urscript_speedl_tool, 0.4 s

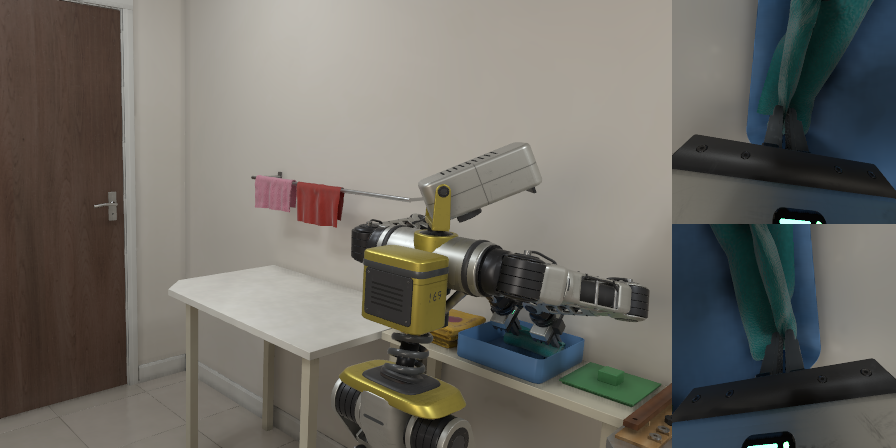R 666 592 1674, 50 72 47, 53 -69 50, 6. L 578 591 1766, 49 73 48, -53 69 -50, 6. Base. Camera 649, 1 16 99, 100 -4 0

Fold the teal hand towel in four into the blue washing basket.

speedl(in_tool([0.000, 0.012, 0.006, 0.04, 0.00, 0.00]), a=5) # right
rq_move(244) # right
speedl(in_tool([0.003, -0.010, 0.008, -0.04, -0.01, 0.00]), a=5) # left
rq_move(245) # left
set_base([0.000, 0.000, 0.000])
